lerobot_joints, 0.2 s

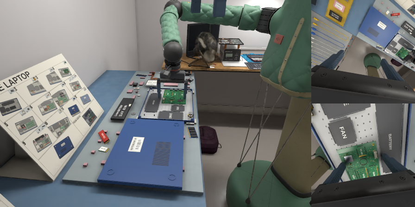R joints 98 30 -109 111 91 -73 8, 684 -10 44, 0 0 -100, 95 -30 0, 110. L joints 120 61 -96 95 -74 109 -145, 739 462 446, 0 0 -100, 0 -100 0, 110. Torso joints 651. Base. Camera 921 911 467, -15 -89 -44, -98 18 -1
{"right_j1.pos": 98.1, "right_j2.pos": 29.7, "right_j3.pos": -108.8, "right_j4.pos": 111.2, "right_j5.pos": 90.6, "right_j6.pos": -73.3, "right_j7.pos": 8.0, "right_grip.pos": 100, "left_j1.pos": 120.5, "left_j2.pos": 61.3, "left_j3.pos": -95.9, "left_j4.pos": 94.5, "left_j5.pos": -73.7, "left_j6.pos": 109.2, "left_j7.pos": -144.7, "left_grip.pos": 100, "t1.pos": 651.4, "forward.pos": 0.0, "left.pos": 0.0, "turn_left.pos": 0.0}

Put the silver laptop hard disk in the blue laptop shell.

{"right_j1.pos": 99.1, "right_j2.pos": 30.2, "right_j3.pos": -107.8, "right_j4.pos": 111.5, "right_j5.pos": 91.9, "right_j6.pos": -74.5, "right_j7.pos": 8.6, "right_grip.pos": 100, "left_j1.pos": 120.5, "left_j2.pos": 61.3, "left_j3.pos": -95.9, "left_j4.pos": 94.5, "left_j5.pos": -73.7, "left_j6.pos": 109.2, "left_j7.pos": -144.7, "left_grip.pos": 100, "t1.pos": 651.3, "forward.pos": 0.0, "left.pos": 0.0, "turn_left.pos": 0.0}
